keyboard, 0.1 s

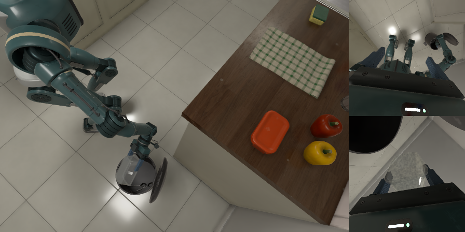R -135 1064 125, -42 46 -78, 59 -52 -62, 81. L -141 394 664, 0 100 0, 21 0 -98, 110. Camera 1595, 8 93 35, 100 -8 0

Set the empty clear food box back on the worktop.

R> k4 e4 l8 x4
